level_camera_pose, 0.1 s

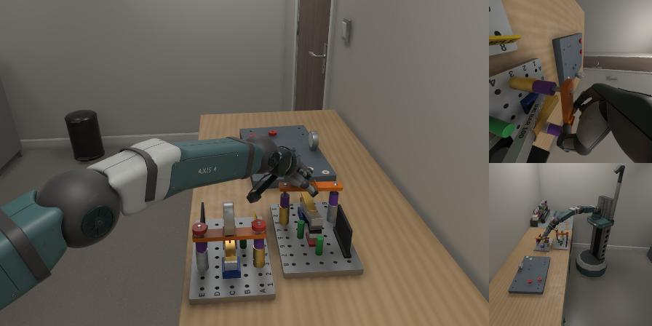R 159 478 786, 73 68 4, -3 -2 100, 13, tips 17 27 107, 18 65 108, 6 45 63. Base. Camera 596, -1 46 89, 100 2 0
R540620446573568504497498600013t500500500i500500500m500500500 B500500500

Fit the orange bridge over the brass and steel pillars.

R540621446573568504497498600000t499508496i502489494
